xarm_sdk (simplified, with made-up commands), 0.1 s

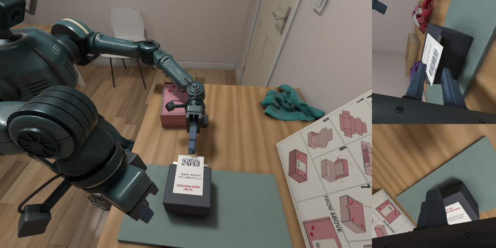R 641 -292 209, 32 -7 -94, -93 18 -33, 0. L 655 -64 97, 23 -94 -27, -7 26 -96, 25. Base. Camera 744 -352 539, -23 63 -74, 94 33 -2
right.set_servo_cartesian([641.1, -292.5, 209.0, -160.7, -0.4, -101.1])
right.set_gripper_position(0)
left.set_servo_cartesian([654.5, -64.3, 97.5, -105.4, -0.6, -166.2])
left.set_gripper_position(197)
base.move(0.0, 0.0, 0.0)

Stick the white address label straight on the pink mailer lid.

right.set_servo_cartesian([641.0, -292.4, 209.2, -160.7, -0.4, -101.1])
left.set_servo_cartesian([657.8, -80.2, 93.9, -105.2, -0.5, -166.2])
base.move(0.0, 0.1, 0.0)
